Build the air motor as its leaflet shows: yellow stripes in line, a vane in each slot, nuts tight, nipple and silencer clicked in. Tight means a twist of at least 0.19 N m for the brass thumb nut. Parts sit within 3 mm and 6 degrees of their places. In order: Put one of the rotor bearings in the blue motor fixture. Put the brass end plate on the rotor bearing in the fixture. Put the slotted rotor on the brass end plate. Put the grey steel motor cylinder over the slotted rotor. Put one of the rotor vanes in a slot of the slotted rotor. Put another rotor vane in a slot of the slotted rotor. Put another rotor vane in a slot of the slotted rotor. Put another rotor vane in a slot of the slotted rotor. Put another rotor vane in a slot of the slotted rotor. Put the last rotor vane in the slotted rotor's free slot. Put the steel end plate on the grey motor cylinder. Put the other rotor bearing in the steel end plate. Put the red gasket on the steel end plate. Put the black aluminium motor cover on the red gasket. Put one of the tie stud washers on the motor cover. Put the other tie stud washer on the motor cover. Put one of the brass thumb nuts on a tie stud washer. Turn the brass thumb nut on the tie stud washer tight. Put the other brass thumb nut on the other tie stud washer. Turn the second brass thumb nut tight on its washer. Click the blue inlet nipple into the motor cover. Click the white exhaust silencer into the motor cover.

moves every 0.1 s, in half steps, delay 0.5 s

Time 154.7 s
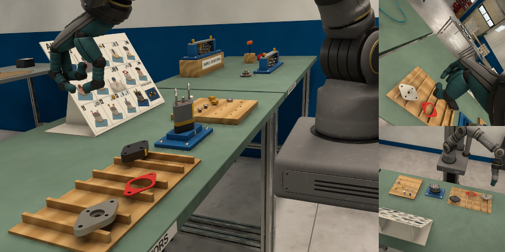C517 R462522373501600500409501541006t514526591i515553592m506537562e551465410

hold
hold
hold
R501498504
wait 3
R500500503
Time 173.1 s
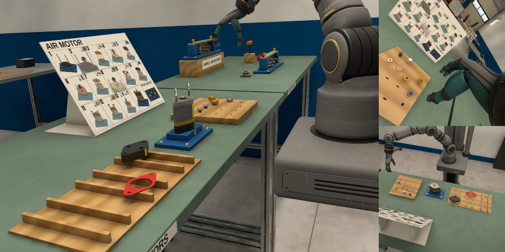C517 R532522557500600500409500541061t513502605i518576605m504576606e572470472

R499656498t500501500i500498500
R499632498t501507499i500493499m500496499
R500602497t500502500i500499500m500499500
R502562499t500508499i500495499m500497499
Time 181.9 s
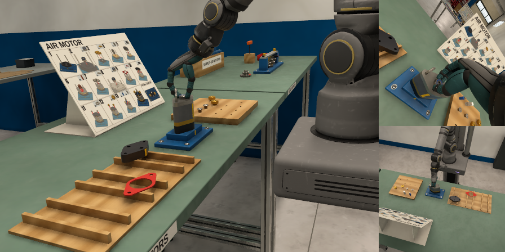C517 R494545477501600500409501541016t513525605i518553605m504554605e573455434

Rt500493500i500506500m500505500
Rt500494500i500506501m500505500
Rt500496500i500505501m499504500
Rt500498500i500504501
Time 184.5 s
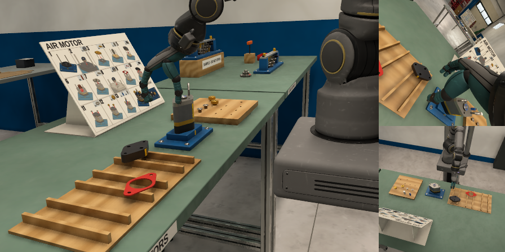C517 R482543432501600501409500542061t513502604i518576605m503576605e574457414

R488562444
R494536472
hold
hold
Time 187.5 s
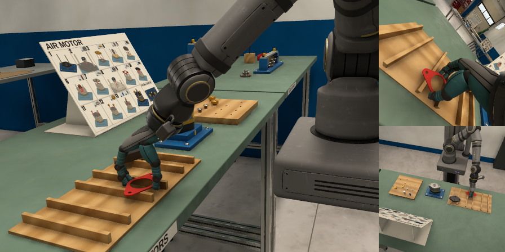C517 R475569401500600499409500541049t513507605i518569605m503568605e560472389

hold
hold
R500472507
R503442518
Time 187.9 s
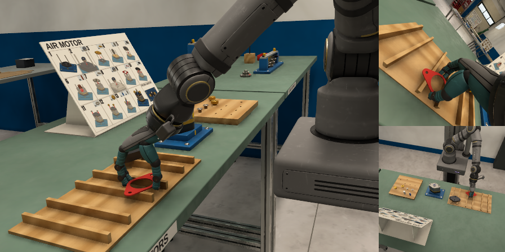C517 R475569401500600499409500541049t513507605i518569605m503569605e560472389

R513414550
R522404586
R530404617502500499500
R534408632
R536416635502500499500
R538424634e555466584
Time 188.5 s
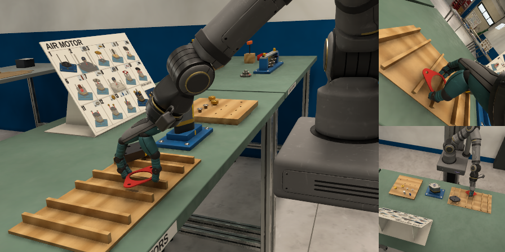C517 R475562403500600499409500541049t513507605i518569605m503569605e563468393

R537430637e552480559
R539432643e546490538
R541442652
R543460660
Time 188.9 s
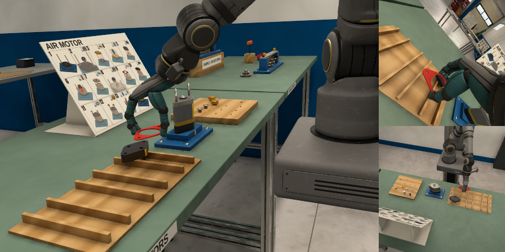C517 R480546422499600500409499541049t512508605i518569605m503569605e572458409

R543478665
R543492665
R537510640
R528530601
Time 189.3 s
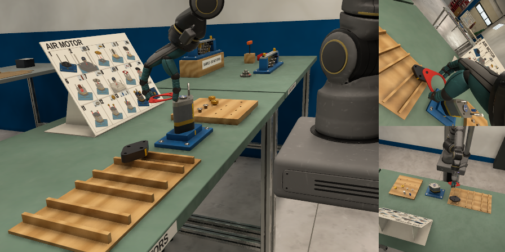C517 R486535445500600500409500541049t512508605i518569605m503569605e579455418

R516534558
R509524528
hold
hold
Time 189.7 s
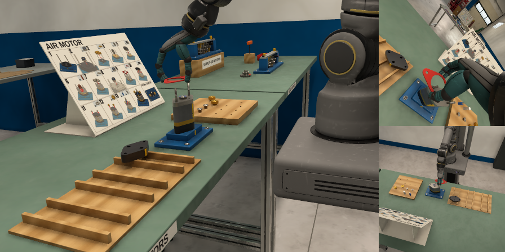C517 R492533470500600499409500541049t512508605i518569605m503569605e579454426

hold
hold
hold
hold
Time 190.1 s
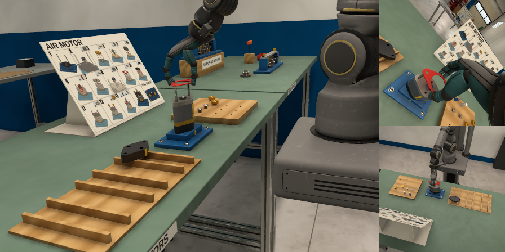C517 R494537477500600500409500541049t512508605i518569605m503569605e577454430

hold
R497502500
R496502498t501503500i499498500
R496504498
R497504500
R498506501
hold
R500506500
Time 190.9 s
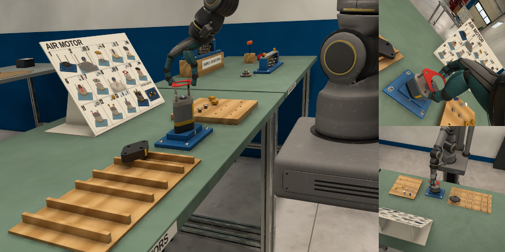C517 R494537477500600500409500541049t512508605i518569605m503569605e576454430

hold
hold
hold
hold
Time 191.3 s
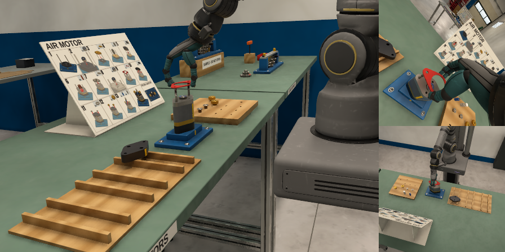C517 R494538477500600500409500541049t513507605i517569605m503569605e576454430

R500500503
hold
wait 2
R498500501500498500500
hold
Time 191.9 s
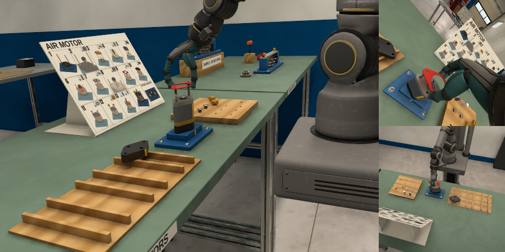C517 R494538477500600500409500541049t513507605i517569605m503569605e576454430

Rt499503500i501498500
R501502502500498500500
hold
R501504502
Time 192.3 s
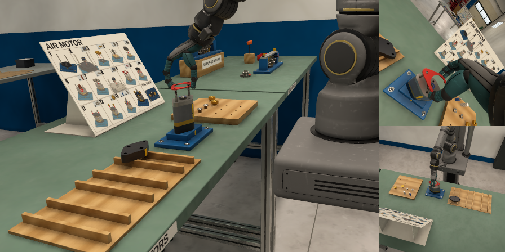C517 R494539477500600500409500541049t513507605i517569605m503569605e576454431

hold
hold
hold
R498520501
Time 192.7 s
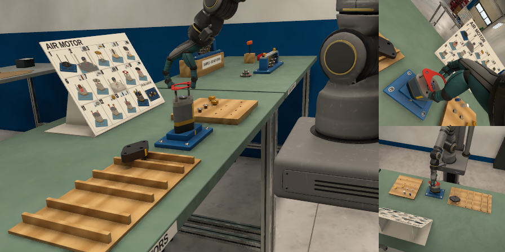C517 R494539477500600500408500540049t512508605i518569605m503569605e576454431

R498538501
R500546503
R501540502
hold
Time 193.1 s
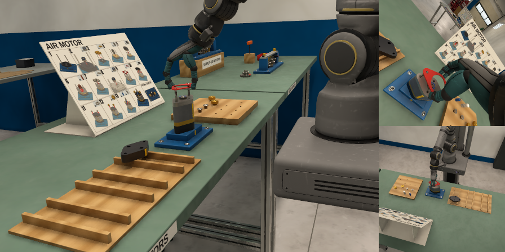C517 R494539477500600500408500540049t512508605i518569605m503569605e576454431

R500512500
hold
hold
hold
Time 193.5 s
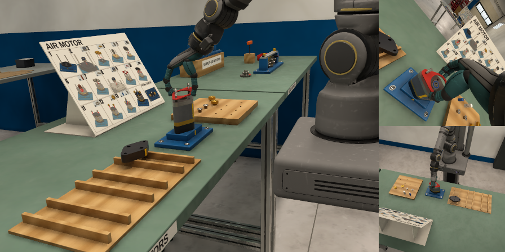C517 R494545477500600500408500540049t512507605i518569605m503569605e573455434

Rt501502500i499499500
R500498503t500501500i500499500
R500496503t500499500i500501500m500501500
R500492503t500498500i500501500m500502500
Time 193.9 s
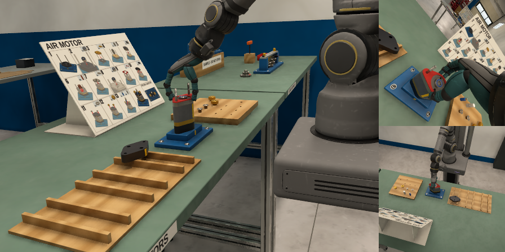C517 R494547477500600500408500540049t512508605i518569605m503569605e573455434

R498472501t500498500i500502500m500503500
R498450497t500497500i500503500m500503500
R488426484t500494500i500507500m500506500
R475420464t500495500i500507500m500506500
R452438433
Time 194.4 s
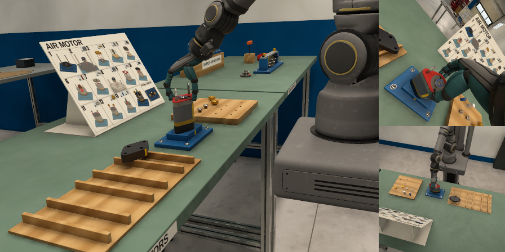C517 R494546477500600500408500540050t512507605i518570605m503570605e573455434

R432468406
R420504390500502500500
R418534387
R423564393
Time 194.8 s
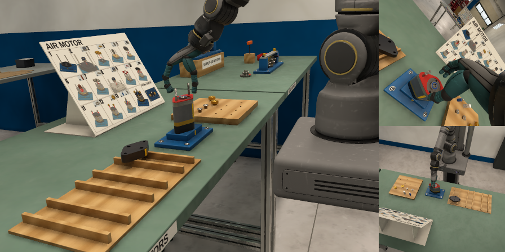C517 R493538476500600500408500540059t512503605i518574606m503574605e577454430

R427586402
R433600410
R442604419
R457596440
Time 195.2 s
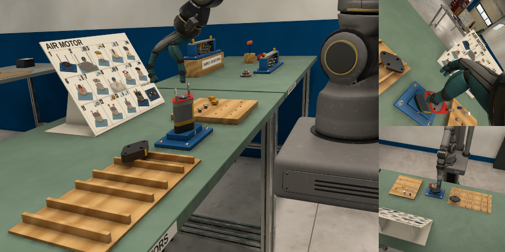C517 R481535459501600501409501540065t512500605i518578605m503578605e574455430

R474580462e431530514
R488552484
hold
R499508498500502500500
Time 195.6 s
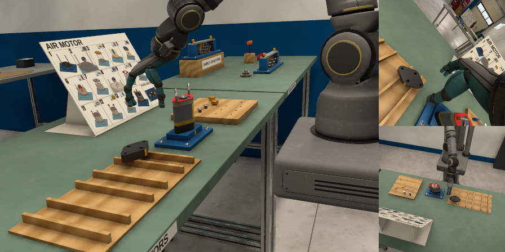C517 R471547445501600500409501541065t512500605i518578605m503578605e560458439

R500502500
hold
hold
hold
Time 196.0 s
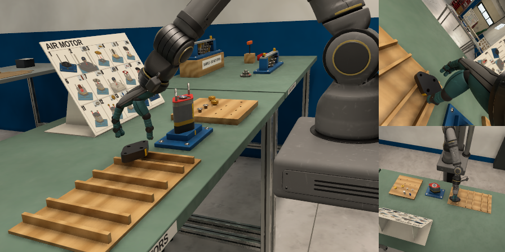C517 R467559439500600500409500541065t512500605i518578605m503578605e551462440

hold
hold
R500512503498500501500
R501524504
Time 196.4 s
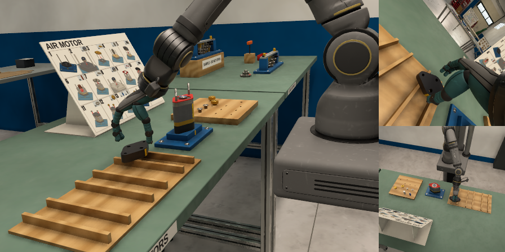C517 R467560438500600500409500541065t512500605i518578605m503578605e551462440

R502532503
R501532502
R501524502
hold
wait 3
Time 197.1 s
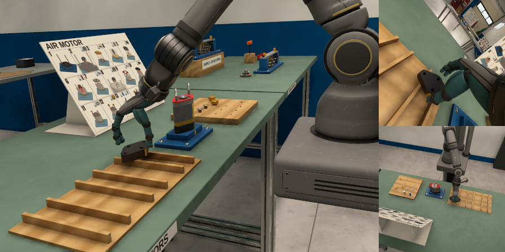C517 R467564439500600500409500541065t512500605i518578605m503578605e548463441

Rt500503500i499498500m500497500
Rt500508500i499492500m500492500
Rt500512500i500488500m500488500
Rt500511500i500489500m500488500
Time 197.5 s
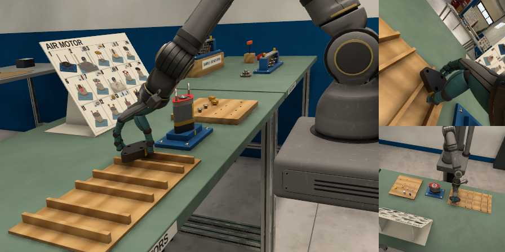C517 R467566439500600500409500541065t512500605i518578605m503578605e547464441

Rt500502500i500499500m500499500
Rt501509500i500497500m500500499
Rt501517498i500492499m501498499
Rt502521497i500488499m501495499
Rt501521497i499486498m500492499
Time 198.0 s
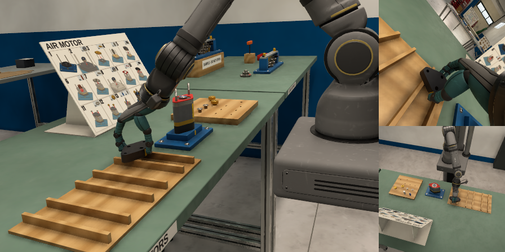C517 R467566439500600500409500541048t512508605i518569606m503568606e547464441

Ri499484498m500491499
hold
Rt502521496
hold
hold
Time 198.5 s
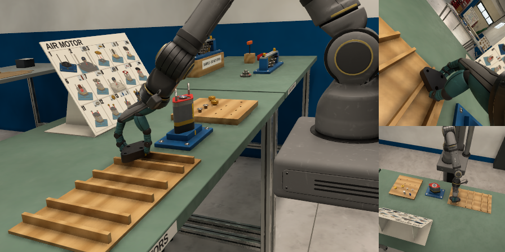C517 R467566439500600500409500541046t512510605i518569605m503569605e547464441

R502470503
R504436509
R516394525
R531368544
R544356562
R555358576
R569386596
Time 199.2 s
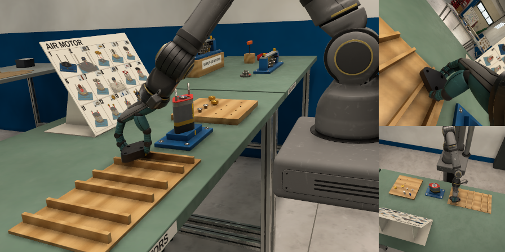C517 R467564439500600500409500541046t513510605i518569605m503568605e550463440

R581422614
R591456629
R592478633
R578502611
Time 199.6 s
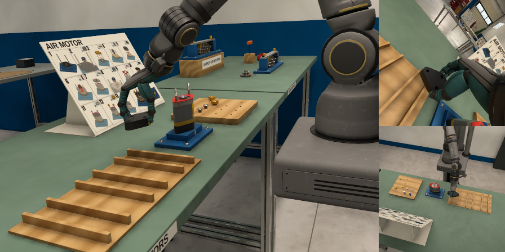C517 R472544446500600500409500542046t513510605i518569605m503568605e567456435

R557518582
R533520548502500499500
hold
hold
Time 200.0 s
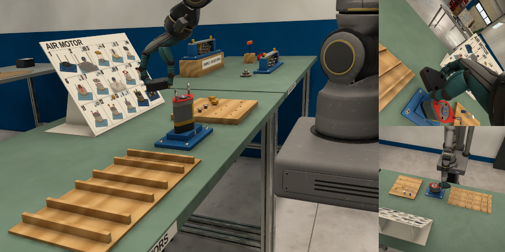C517 R487531467500600499409500541046t513510605i518569605m503568605e577454427

hold
hold
hold
hold
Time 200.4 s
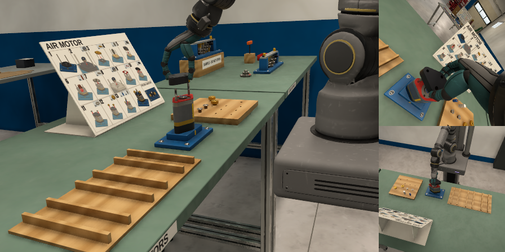C517 R494534477500600500409500541046t513510605i518569605m503568605e577454428

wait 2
R498500501
R498502501503502500500
R500504500
R500504500
R501504502
R500506503
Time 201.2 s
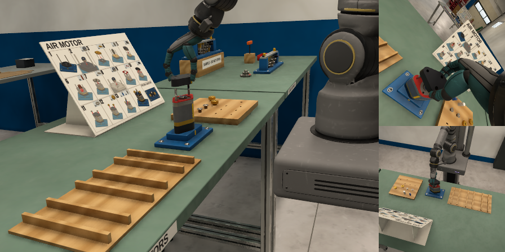C517 R494534477500600500409500541046t513510605i518569605m503568605e577454429

R500508503
R498510501
R500508500
hold
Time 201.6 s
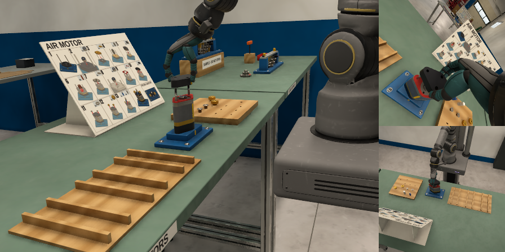C517 R494535477500600501409499542046t513510605i518569605m503568605e577454428

hold
hold
R500518503
R500534503
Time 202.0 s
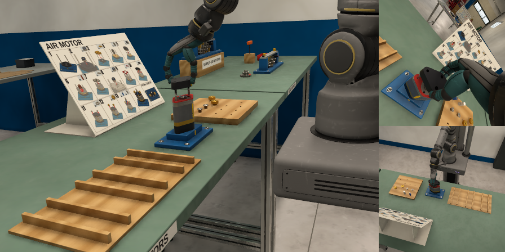C517 R494536477500600501409499542046t513510605i518569605m503568605e577454429

R498542501
R500534500
R500522500
hold
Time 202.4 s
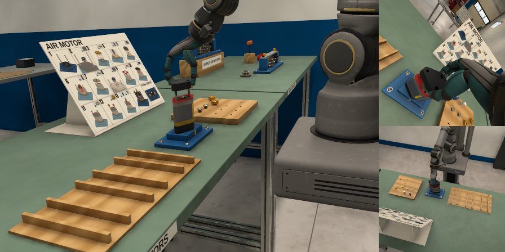C517 R494538477500600501409499542046t513510605i518569605m503568605e577454429

hold
hold
Rt500516498i499489499m501494499
R498498501t500506500i500496500m500498500
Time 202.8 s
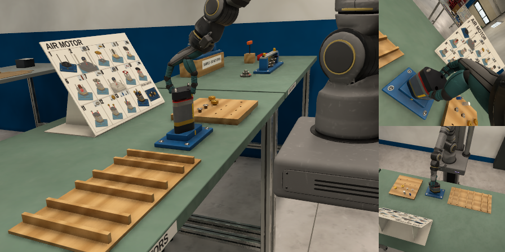C517 R494543477500600501409499542046t513510605i518569606m503568605e575454432

Rt500499500i500501500m500501500
R498494501t500499500i500501500m500501500
R501478502t500499500i500502500m500502500
R501462502t500498500i500502500m500503500
R501450502t500495500i500506500m500506500
R500452500t500494500m500506500
R498464501t500496500
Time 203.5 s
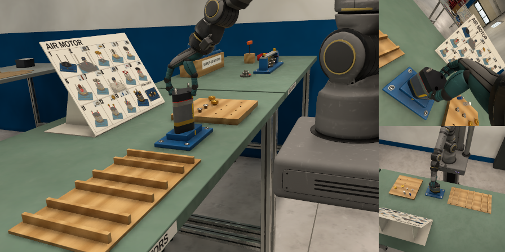C517 R494543477500600501409499542049t512508605i518570606m503569606e574455432

hold
hold
hold
Rt500501500
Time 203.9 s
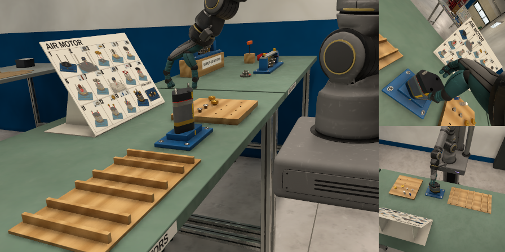C517 R494537477500600501409499542058t512504605i518575606m503574606e577454429

hold
Rt501500500m500499499
Rt500497500i498504500m500490497
Rt500492500i497508500m501470484
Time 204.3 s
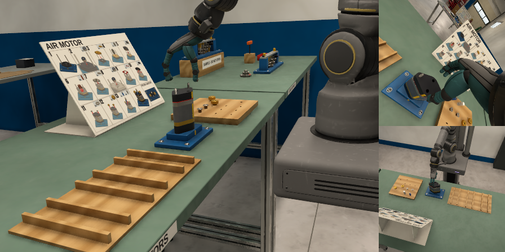C517 R494534477500600501409499542061t512502605i518576606m503576606e578454428

Rt500489499i496511499m501465468
Rt500490498i496508498m502473465
hold
Rt500497499i499502499m501497490
Rm500498494
Rm500500495
hold
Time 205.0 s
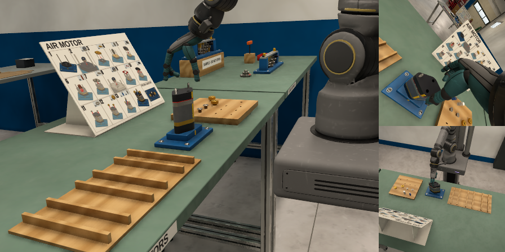C517 R494534477500600501409499542058t513492604i514587605m504540576e578454428

Rt500502501i500499500
R503496518500496500500t501510500i500494499
R508492541500492500500t501514496i500489492
R518492577500484500500t500515490i500490490
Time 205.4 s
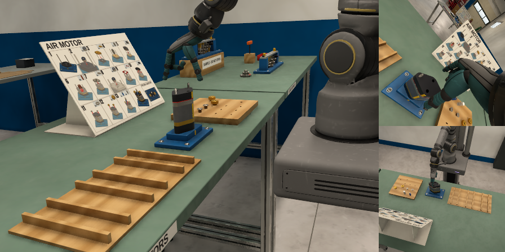C517 R494534477500600501409499542059t512489603i513586605m505536564e578454428

R527496612499476498500t500512487i500490487
R532512636498472501500t500510490i500491492
R533536648498470501500t501511495i501490496
R534564642500470500500
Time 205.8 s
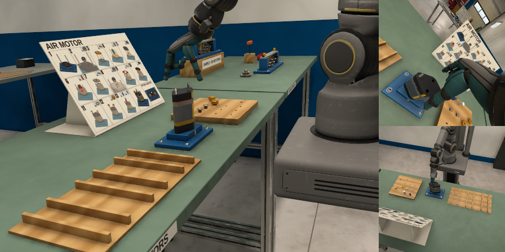C517 R494534478500600501409499541051t513495604i513581606m505537562e577454429

R531590632500472500500t500504499i501497499
R529606618501476502500t499500500i500498500e473560630
R525614611501478502500t500501500i500498500
R522606589501482502500t500501500i500498500
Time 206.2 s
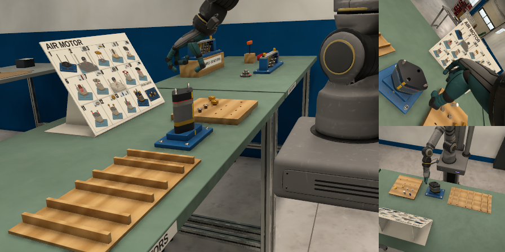C517 R499535498500600500404500528026t514513591i513565592m505537562e572456441

R514594559t500500499i500498499
R507568530t500505499i501493498m500500498
R503538510502496499500t500502500i500499500m500499500
Rt500504500i500497500
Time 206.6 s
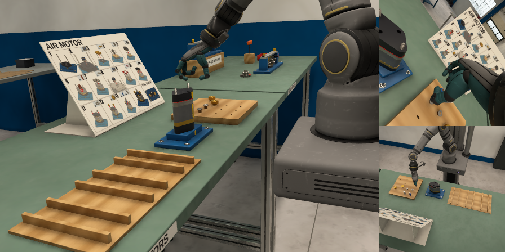C517 R503550519500600499401500513020t513516591i514561592m505537562e566464461

Rt500499500i499503501m500500501
Rt500499500
hold
Ri500501500
